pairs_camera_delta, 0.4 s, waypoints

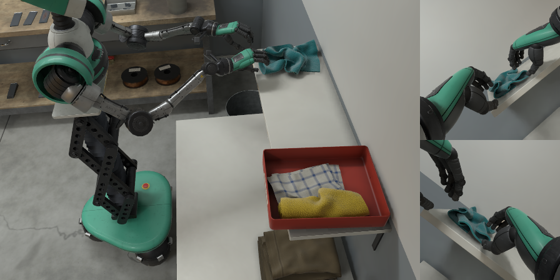R 198 -299 1626, 74 25 62, 59 -68 -43, 34, tips 15 22 124, 21 71 126, 4 71 125, -12 72 122, -27 74 109. L 150 -395 1704, 75 59 31, -59 38 71, 34, tips 15 -22 124, 21 -71 125, 4 -72 125, -12 -72 121, -27 -74 109. Base. Camera 2241, -6 -67 -74

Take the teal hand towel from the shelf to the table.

R: position x=+44 y=-7 z=+0 rotation rx=+0.1 ry=+0.6 rz=+0.5 grip=-1 index index_x=+1 index_y=+1 index_z=+0 middle middle_x=+0 middle_y=+0 middle_z=+0 ring ring_x=+0 ring_y=+0 ring_z=+0 | L: position x=+0 y=+0 z=+0 thumb thumb_x=+0 thumb_y=+0 thumb_z=+0 index index_x=+0 index_y=+0 index_z=+0 middle middle_x=+0 middle_y=+0 middle_z=+0 ring ring_x=+0 ring_y=+0 ring_z=+0 little little_x=+0 little_y=-1 little_z=+0 | base forward=+0 left=+0 turn_left=+0.0
